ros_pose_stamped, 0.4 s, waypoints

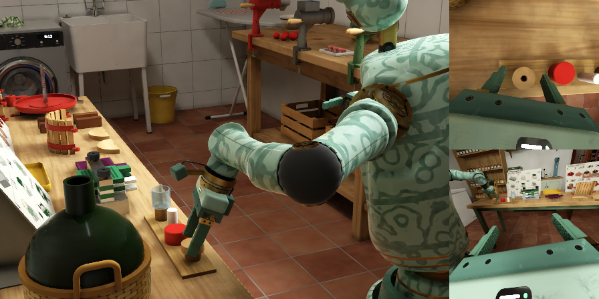R 323 -343 137, 56 83 -7, 83 -55 13, 110. L 443 400 50, 35 22 -91, 53 -85 0, 72. Base. Camera -58 1365 603, 38 -87 -32, -92 -40 -2
right_pose: {position: {x: 0.3230, y: -0.3434, z: 0.1374}, orientation: {x: -0.621, y: -0.385, z: -0.622, w: 0.281}}
right_gripper: {position: 0.1100}
left_pose: {position: {x: 0.4430, y: 0.4003, z: 0.0501}, orientation: {x: -0.940, y: -0.269, z: -0.201, w: 0.057}}
left_gripper: {position: 0.0720}
base: {forward: 0.0000, left: 0.0000, turn_left: 0.000}

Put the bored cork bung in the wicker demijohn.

right_pose: {position: {x: 0.3229, y: -0.3435, z: 0.1373}, orientation: {x: -0.622, y: -0.385, z: -0.621, w: 0.282}}
left_pose: {position: {x: 0.4435, y: 0.3999, z: 0.0484}, orientation: {x: -0.939, y: -0.268, z: -0.207, w: 0.054}}
left_gripper: {position: 0.0340}
base: {forward: -0.0001, left: 0.0000, turn_left: 0.000}
